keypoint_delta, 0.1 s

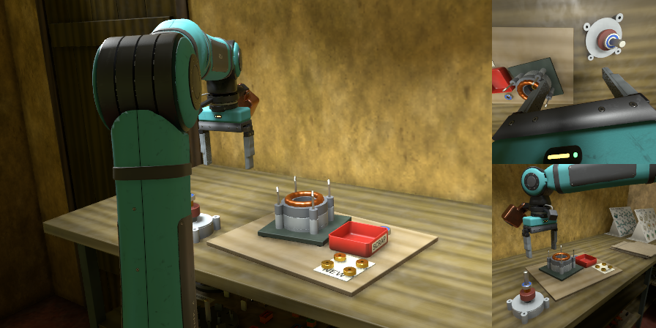R -65 336 1270, 0 100 0, -85 0 53, 102. Camera 509, -2 26 96, 100 7 0

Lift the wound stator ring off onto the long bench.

R570504486501500499501501499
